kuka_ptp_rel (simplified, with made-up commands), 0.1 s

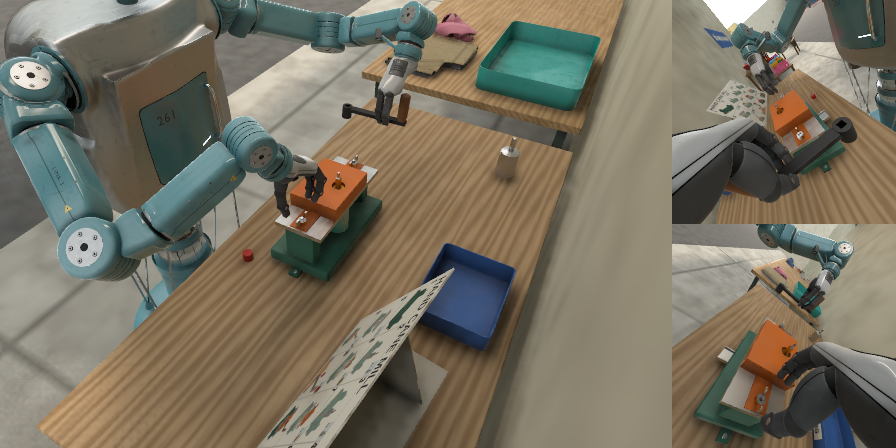R joints 63 28 -50 107 72 -81 -11, 458 -44 188, 0 1 -100, 27 96 1, 52, tips 15 13 125, 24 80 126, 6 80 125. L joints 60 51 -32 85 99 -97 -54, 482 306 206, -8 -2 -100, -14 99 -1, 12, tips 15 -34 124, 21 -61 125, 5 -62 124. Torso joints 308. Base. Camera 851 -625 797, -34 64 -69, 88 48 1

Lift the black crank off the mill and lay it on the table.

R: PTP_REL {A1 0.00, A2 0.00, A3 -0.01, A4 0.05, A5 -0.02, A6 -0.01, A7 0.05}
R: GRIP(52.5)
L: PTP_REL {A1 -2.75, A2 1.92, A3 0.96, A4 -0.41, A5 0.68, A6 1.00, A7 -2.30}
L: GRIP(0.0)
